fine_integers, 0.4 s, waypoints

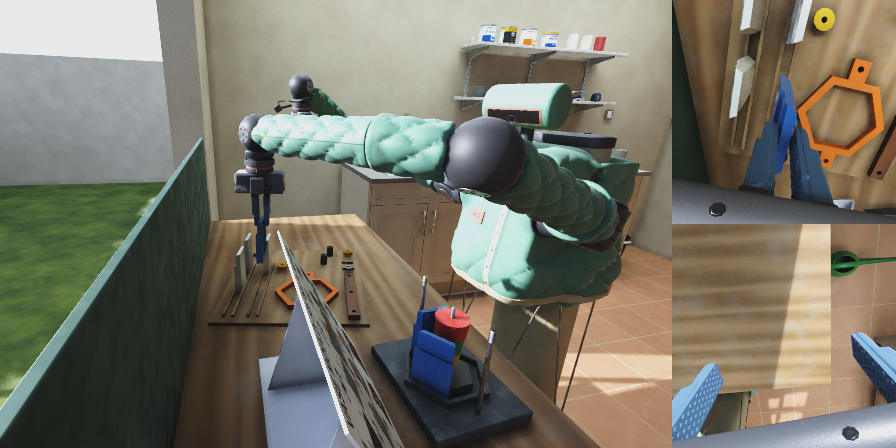R 568 -558 1175, 0 0 -100, 0 -100 0, 110. L 822 -74 1056, 0 0 -100, -93 36 0, 12. Camera 991 786 1344, -37 -87 -32, -92 38 3
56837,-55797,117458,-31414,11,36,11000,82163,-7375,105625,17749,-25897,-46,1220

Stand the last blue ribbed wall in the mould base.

56834,-55797,117417,-31421,11,22,11000,80161,-4382,109625,20262,-24002,-68,20
